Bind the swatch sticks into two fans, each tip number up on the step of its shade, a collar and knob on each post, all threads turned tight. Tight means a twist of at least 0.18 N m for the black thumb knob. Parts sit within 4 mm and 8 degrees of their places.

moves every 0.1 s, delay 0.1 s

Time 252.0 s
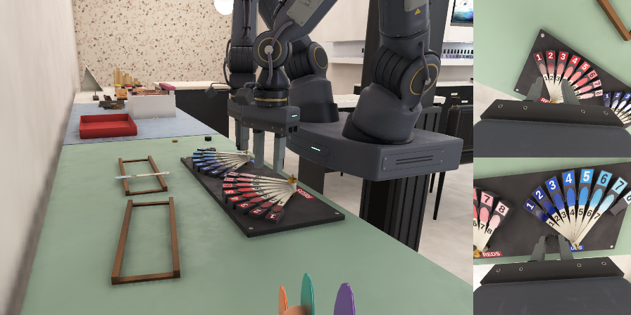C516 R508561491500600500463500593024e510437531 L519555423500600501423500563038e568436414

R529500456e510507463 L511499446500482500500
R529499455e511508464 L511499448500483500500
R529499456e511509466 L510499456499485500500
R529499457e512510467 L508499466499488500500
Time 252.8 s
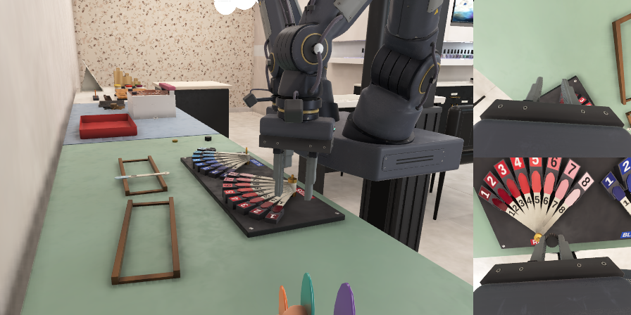C516 R530562456500600500463500593024e519444505 L525556391500600500405500532038e574438408

R507503490e503506490
R503503497
hold
hold
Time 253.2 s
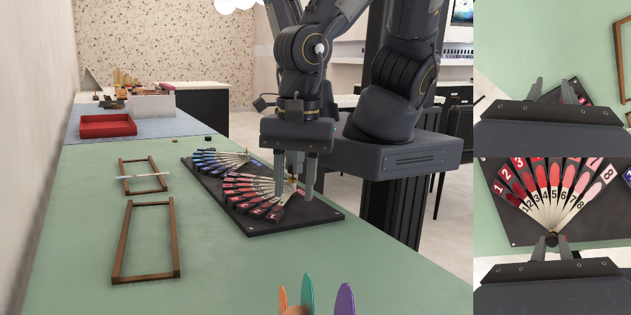C516 R534563449500600500463500593024e521446500 L525555391500600500405500532038e574438408

R500500501
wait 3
R500499503 L500499502
L500499503
R500500503
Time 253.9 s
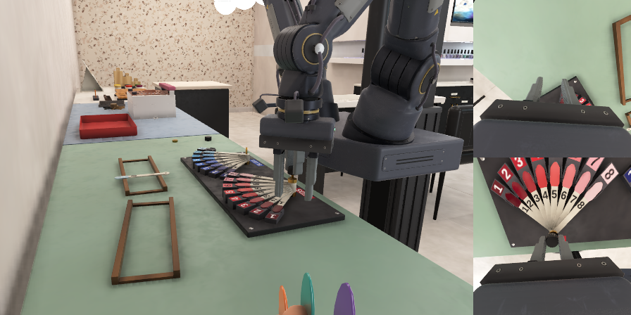C516 R534563450500600500463500593024e521446500 L525555391500600500405500532038e574438408

hold
hold
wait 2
R500500501
R500501501
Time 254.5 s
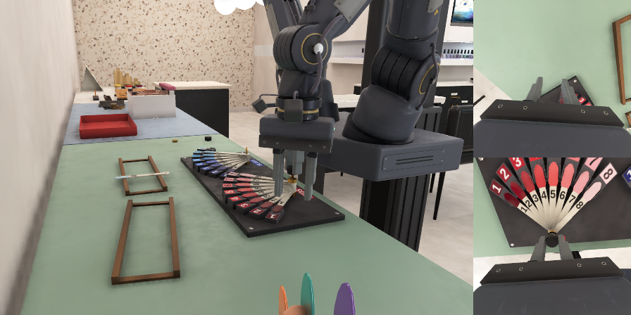C516 R534564450500600500463500593024e521446500 L525555392500600500405500532038e574438408

R500502501
R500503501
R501503501
R501503501
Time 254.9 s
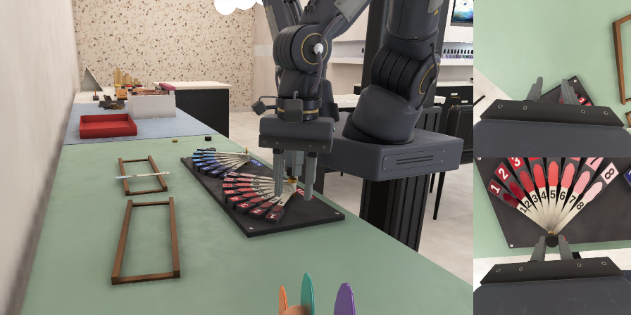C516 R534565450500600500463500593024e521447500 L525555392500600500405500532038e574438408

R500502501
R500501501
hold
hold
R500501501500500500514
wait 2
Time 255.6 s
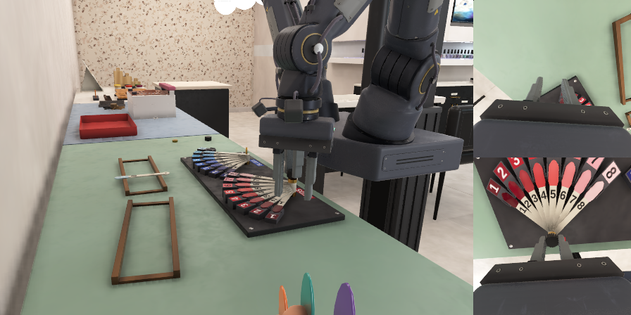C516 R534566450500600500463500593024e521447499 L525555392500600500405500532038e574438408

hold
hold
hold
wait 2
R501495501
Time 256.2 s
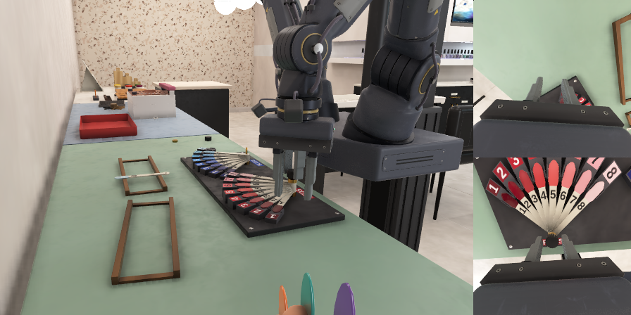C516 R534566450500600500463500593038e521447499 L525555392500600500405500532038e574438408

R501490501
R499486502
R495485503
R487487506
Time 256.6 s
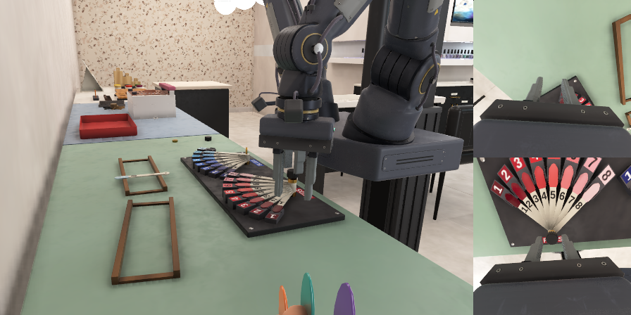C516 R534562450500600500463500593038e521446501 L525555392500600500405500532038e574438408

R477493509
R467498514500501501486 L501499504499499500500
R458500516 L501499508500497500500
R454500518500501500500 L503499515500493500500
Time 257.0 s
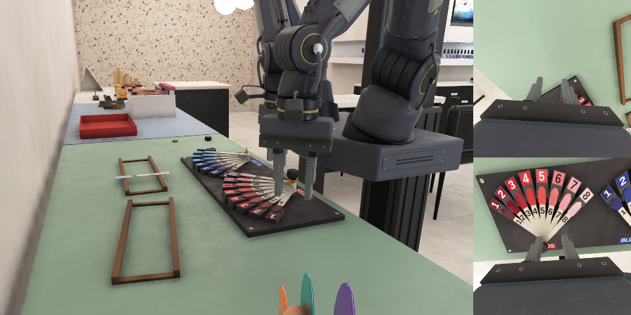C516 R520560455500600500464500593033e515444509 L525555393500600500405500530038e574437409

R451499519 L504499524500489500500
R451499519500501500500 L505499532500486500500
R451500519e476507522 L507499538500483500500
R450500519500501500500e477508522 L507499542500481500500
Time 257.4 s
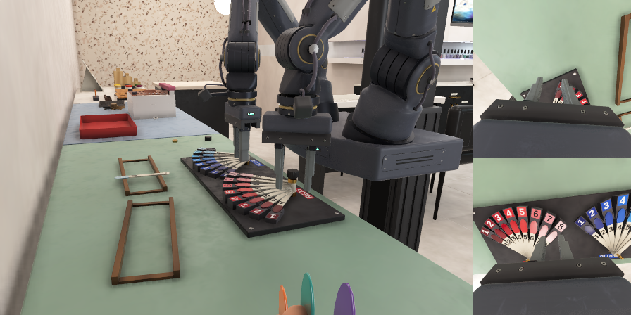C516 R501560462500600500465500594024e507445516 L527555403500600500401500514038e574435412

R451499519e480509521 L507499543500480500500
R452499519500501501500e483509519 L507499542500480500500
R452499519500501501500 L507499542500480500500
R451500519 L507499542500480500500
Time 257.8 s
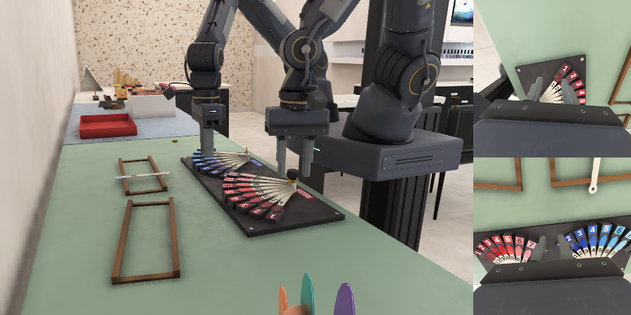C516 R478559471500600500466500594024e497450527 L530555423500600500402500481038e573431421

R451503519500501500500 L506500542500481500500
R451507519 L507500542500481500500e492496515
R452514518500501501500 L507500541500481500500e491496516
R456520516500501501500 L507502538501482500500
